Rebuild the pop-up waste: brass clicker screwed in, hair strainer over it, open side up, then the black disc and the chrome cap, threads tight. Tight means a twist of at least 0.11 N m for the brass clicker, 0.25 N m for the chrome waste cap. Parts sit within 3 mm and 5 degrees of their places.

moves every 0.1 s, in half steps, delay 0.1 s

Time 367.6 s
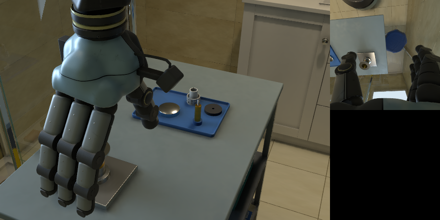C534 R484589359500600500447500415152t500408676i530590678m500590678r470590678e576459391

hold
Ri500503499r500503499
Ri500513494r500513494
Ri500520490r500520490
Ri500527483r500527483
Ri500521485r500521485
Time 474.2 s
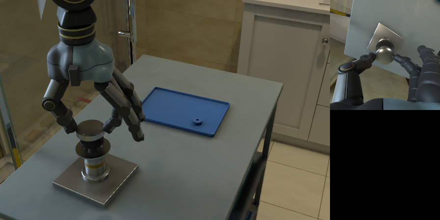C534 R465615409500600500600500500049t500462676i530594676m500535678r470595676e563492438

hold
hold
R501502502
R502504504
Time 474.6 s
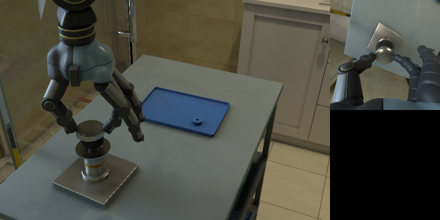C534 R465615409500600500600500500049t500462676i530594676m500535678r470595676e563492438

R501506502
R500508500
R500506500
R501506502
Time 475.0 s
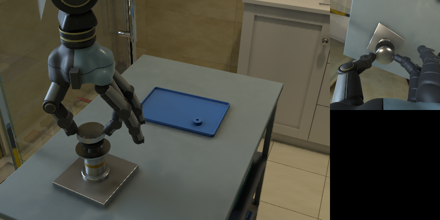C534 R465617410500600500600500500049t500462676i530594676m500535678r470595676e563493438

R501506502
R502506499
R502504499
R500506500
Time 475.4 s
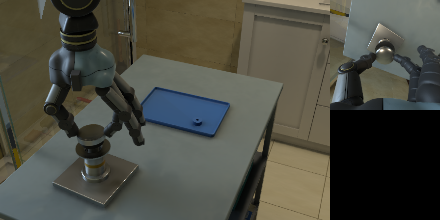C534 R465618410500600500600500500048t500463676i530594676m500534678r470595676e563493438

hold
hold
R500504500500530500500
R500504500500564500500
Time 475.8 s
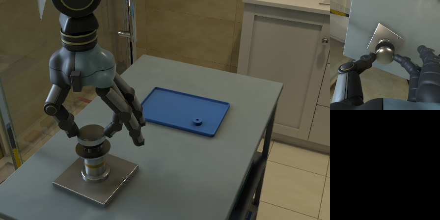C534 R465618410499600500599501485048t500464676i530594676m500535678r470595676e563493438

R500504500499584498500
R500504500499590498500
R500504500501594497500
R500504500502596499500
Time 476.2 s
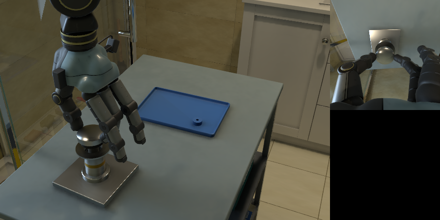C534 R465618410500600500568500427048t500464676i530594676m500535678r470595676e561488430

R500504500500596500500
R501504502500594500500
R501504502499596498500
R499504503499598498500e491490467
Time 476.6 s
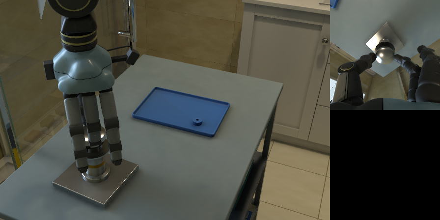C534 R465618410500600500513500401048t500464676i530594676m500535678r470595676e560483421

R501504502500598500500
R501504502500598500500
R501504502500600500500
R501506502500600500500
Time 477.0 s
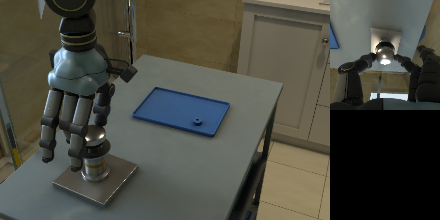C534 R465618410500600500444500417048t500464676i530594676m500535678r470595676e558481412

R502504504500600500500
R502504504500600500500
R502504504500600500500
R502504504500600500500
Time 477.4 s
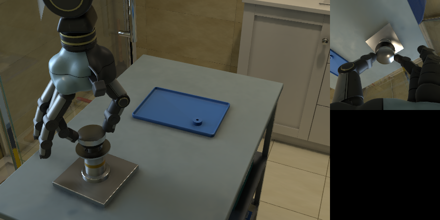C534 R465618410500600500401500485048t500464676i530594676m500535678r470595676e557479403

R501504502500600500500
R501504502500600500500
R502506504501600502500
R503504503503600501500
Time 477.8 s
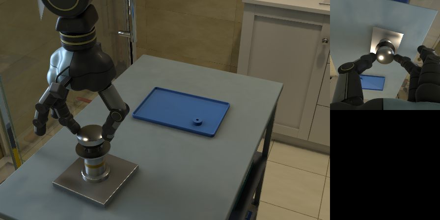C534 R465618410500600500412500548047t500464676i530594676m500535678r470595676e555478394

R503504503502598499500t500507499i500501500m500486497
R501506502500598500500t500504499i500503499m500491498r500503499
R501506502500600500500t500503500i500508497m500493499r500508496
R503506501502600499500t500504499i500510495r500510495
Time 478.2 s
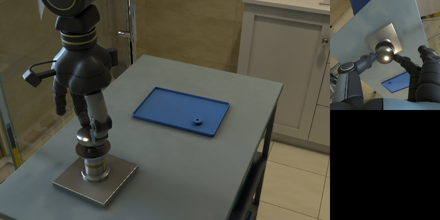C534 R465618410500600499475501597048t500463676i530600674m500534677r470600674e553478384

R502506499502600499500i500510495r500510495
R500506500501600502500
R501504502501600502500i500505497r500504497
R501504502502600499500
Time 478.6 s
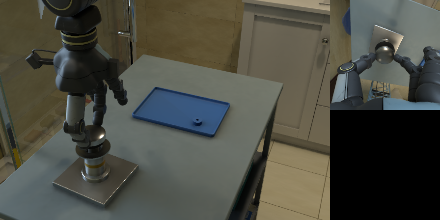C534 R465618410499600500539501592048t500462676i530608670m500534677r470608670e551480375

R500506500502600499500
R500506500500598500500
R501504502500598500500
R499504503502598499500r500501499
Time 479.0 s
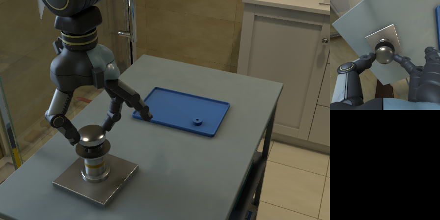C534 R465618409500600500594500535048t500463676i530610668m500534677r470609668e549483366

R499506503502596499500
R499506503500586500500
R501504502500572500500r500501500
R501504502502552499500t500502500m500497500
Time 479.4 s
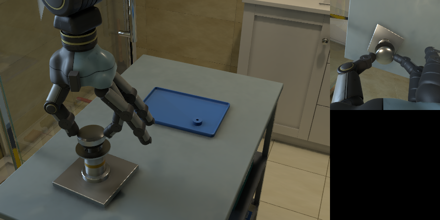C534 R465618410500600500597500477048t500463675i530610668m500534678r470610667e547487358

R500506500502528499500t500499500m500499500r500499500
R499504503500512500500m500501500
Rt500499500
R500504500t500499500
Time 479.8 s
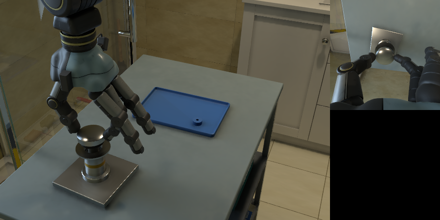C534 R465619410500600500595500468052t500462675i530610668m500537678r470609668e547488356

Rt500498500m500501500
Rt500495500m500503500
Rt500494500m500504500
R500500500500482500500t500497500
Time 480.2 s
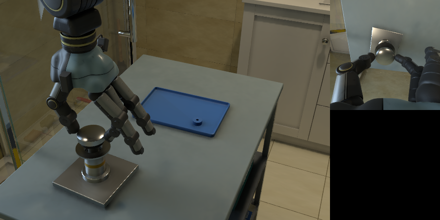C534 R465619410500600500595500470059t500457675i530610668m500540678r470609668e547488356

R501500502500450500500i500507495r500506497
R501500502500426500500i500511492r500511493
R503500501500412500500i500511491r500511492
R502500499500406500500i500508494r500508494
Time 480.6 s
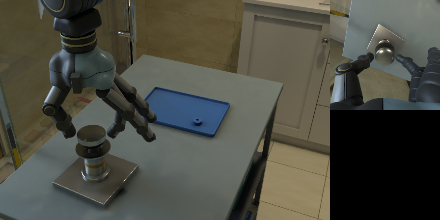C534 R465619410500600500596500526060t500457675i530620661m500540678r470620661e548485362

R500500500500404500500i500505496r500506496
R501502502499404498500
R501502502499404498500i500501499r500501499
R500500500498402501500
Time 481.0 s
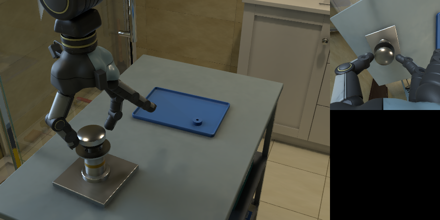C534 R465619410501600501562499578060t500457675i530624658m500541678r470623659e550482371

R500500500498402501500r500502498
R501500502500404500500r500504496
R500502500500404500500r500504496
R500500500499402498500
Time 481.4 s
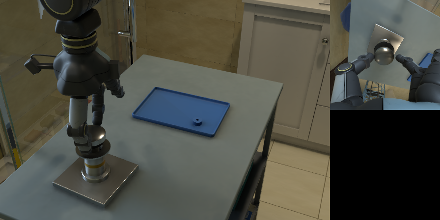C534 R465620410500600501494499600060t500457675i530624657m500541678r470622659e552479381

R500500500499402498500r500504496
R500502500498404501500r500503497
R502502499498404501500
R501500502500402500500
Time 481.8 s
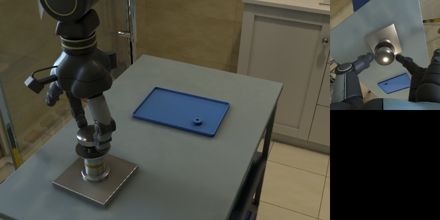C534 R465620410500600500422500563060t500457675i530624657m500541678r470621660e554479390

R500500500499402498500
R499502498499404498500
R500502500500404500500
R500500500498402501500r500503497
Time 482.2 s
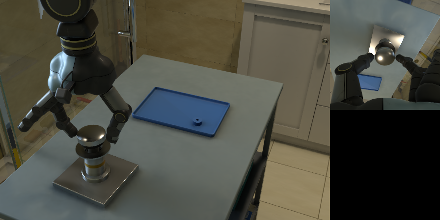C534 R465620410500600501400500504060t500457675i530624657m500541678r470621660e555479400

R502500499497402499500
R501502502500404500500
R500502500500404500500r500503497
R502500499500402500500
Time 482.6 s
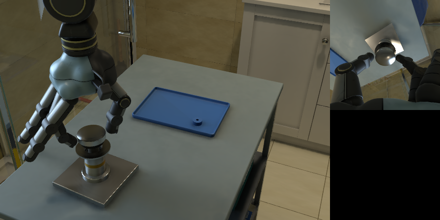C534 R465620410500600500423500436060t500457675i530624657m500541678r470620661e557481409

R501500502500402500500r500503497
R500500500500404500500r500503497
R500500500499404498500r500503497
R500500500499402498500r500506494
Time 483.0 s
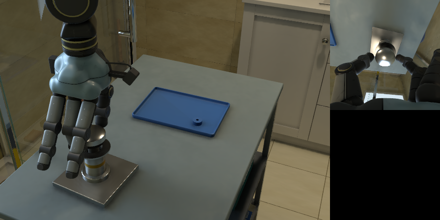C534 R465620410500600500486501401060t500457675i530624657m500541678r470618663e559484419

R500500500498404501500
R502500499498406501500
R502500499500408500500
R500502500500408500500
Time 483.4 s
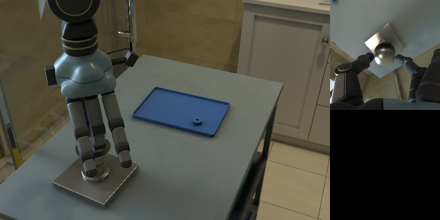C534 R465620410500600500554500416060t500457675i530625657m500541678r470619662e560487428

R500500500500408500500
R500498500500406500500
R500500500500410500500
R500500500500424500500
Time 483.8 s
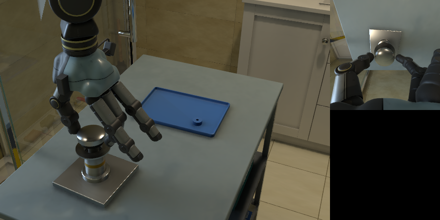C534 R465620410500600500595500470060t500457675i530625657m500541678r470619662e561492435

R502500499500442500500t500502500m500498500
R500500500498466501500t500505500m500495500
R500500500500484500500t500509500m500491500
Rt500504500m500496500
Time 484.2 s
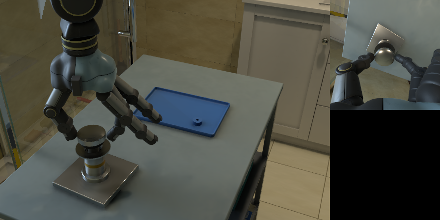C534 R465620410500600500600500500052t500461676i530625657m500536678r470619662e562495439

R502500499500500500500t500501500
Rt500506499i500497503m500489498r500504496
Rt500514497i500493506m500479495r500501500
R500500500500510500500t500518495i500493506m500474492r500496503
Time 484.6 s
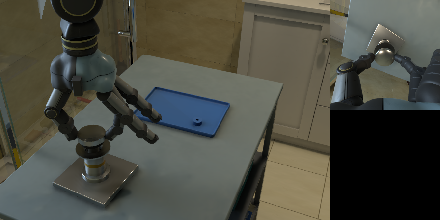C534 R465620410500600500600500500049t500461676i530622660m500534678r470618663e562495439

R500500500500538500500i500492506r500494505
R499500498500566500500t500519495i500492506m500474492r500492506
R499498498500584500500i500492506r500492505
R500498500500590500500i500492505r500494504
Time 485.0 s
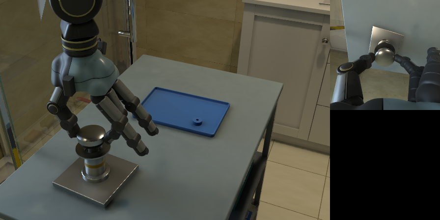C534 R465620410500600500587500451048t500462675i530611668m500534678r470609670e561491434

R500498500500592500500i500492505r500494503
R500498500500594500500i500493504r500494504
R500498500500594500500i500493504r500494503
R500498500500594500500i500494503r500495503e493482466
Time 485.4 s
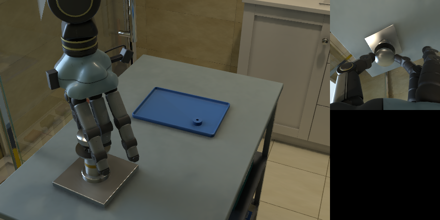C534 R465620410500600500535500406048t500462675i530602673m500534678r470602674e560486425

R500498500502594499500
R499498503502596499500i500496502r500497501
R498498501500596500500
R499498503501598502500i500496501
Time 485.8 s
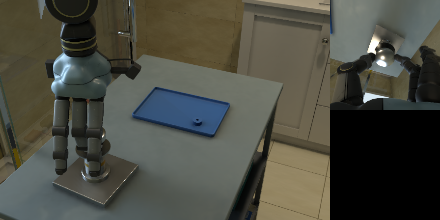C534 R465620409500600499464500407048t500463675i530598675m500534678r470598675e558483417

R501498502501598502500r500497501
R499498503502598499500
R499498503502598499500
R499498503500598500500
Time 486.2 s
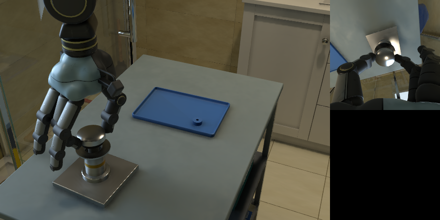C534 R465620409500600500411500455048t500463675i530595676m500534678r470596676e556480407

R502498504500598500500
R502498504500598500500
R502498504502598499500
R502498504502596499500
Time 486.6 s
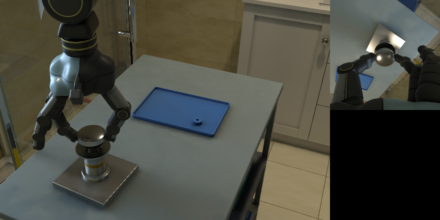C534 R465620409500600500402500518048t500463675i530595676m500534678r470595676e555479398

R502498504500596500500
R502498504500598500500
R502498504502598499500
R502498504502598499500
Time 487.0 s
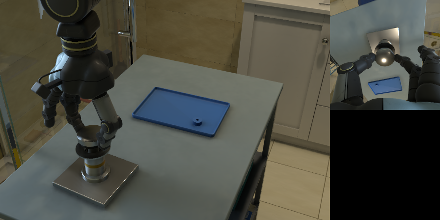C534 R465620409500600500438500579048t500463675i530595676m500534678r470595676e553479388

R504498505500598500500
R504498505500598500500
R503498503500598500500
R503498503500598500500
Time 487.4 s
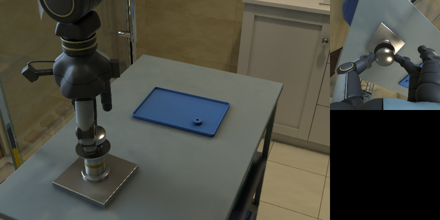C534 R465620410500600500517500599048t500462675i530595676m500534678r470595676e551480379

R503498503500598500500
R503498503502598499500
R503498501502598499500
R503498501500596500500
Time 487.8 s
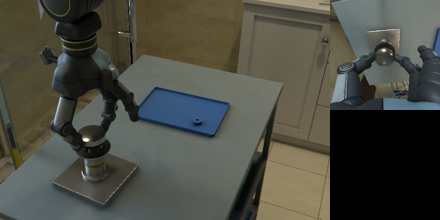C534 R465621410500600500573500569048t500462675i530595676m500533678r470595676e549483369

R503498501500596500500
R503498501500596500500
R503498501500594500500
R501498502500582500500
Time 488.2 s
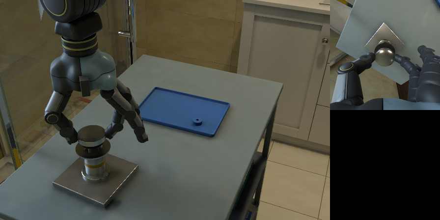C534 R465621410500600500600500496048t500462675i530595676m500533678r470595676e547486361

R501498502502566499500t500516496i500500501m500477493
R501498502502544499500t500506499i500500501m500490498
R501498502500522500500t500499500i500499500m500499500
R501498502500508500500i500499500m500501500
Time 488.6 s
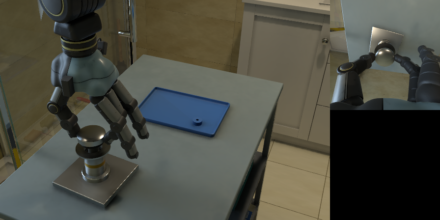C534 R465620410500600500595500469051t500461676i530594676m500535678r470595676e546489356

Rt500499500i500500499
R500500500500500500500t500499500
Rt500498500i500503499m500501500r500502499
Rt500495500i500509496m500505500r500508496
R502500499500498500500i500515492m500506499r500518490
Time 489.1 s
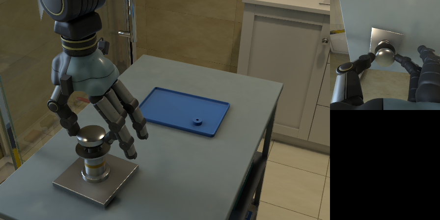C534 R465620410500600500595500468054t500459676i530597675m500537678r470596675e546489356

R502500499500474500500t500497500i500516490m500504499r500520488
R500500500500444500500t500499500i500516490m500501500r500518488
R501500502500422500500i500512492r500512491
R501498502500410500500t500501500i500509493r500507494
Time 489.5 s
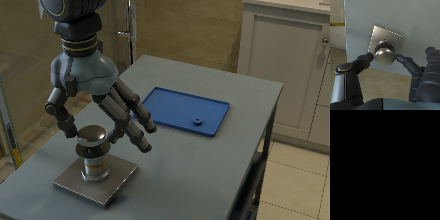C534 R465621410500600500600500503062t500456676i530618663m500542678r470621661e547486360

R501498502500406500500i500506495
R502500499499404498500r500502498
R500500500499404498500i500503498r500504497
R500500500498402501500
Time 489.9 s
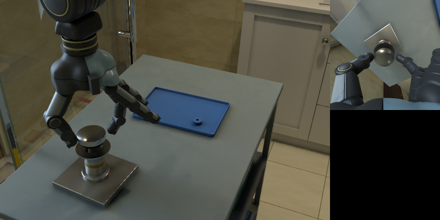C534 R465621410500600500573499568061t500457676i530625657m500541678r470623659e549483369

R500498500498402501500r500502498
R500498500500404500500
R500500500500404500500i500501499
R500500500499402498500
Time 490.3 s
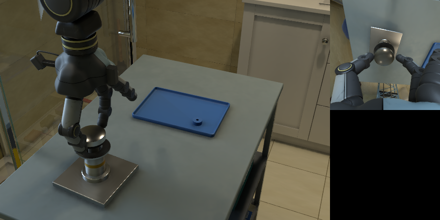C534 R465620410500600501518499598061t500457676i530623658m500541678r470625657e551480379

R501500502499402498500
R500500500498404501500i500502498
R500498500498404501500
R500498500500402500500
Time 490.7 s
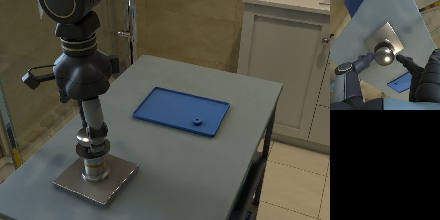C534 R465621410500600500447500585061t500457676i530623659m500541678r470625657e553479389

R500500500500402500500
R501500497499404498500
R501500502499404498500
R500500500498402501500i500503497
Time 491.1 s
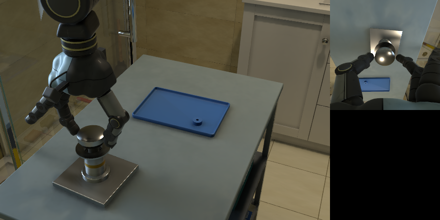C534 R465620410500600501404500527061t500457676i530623659m500541678r470625657e554479398

R500500500498402501500
R500500500500404500500
R500500500500404500500
R502500499499402498500
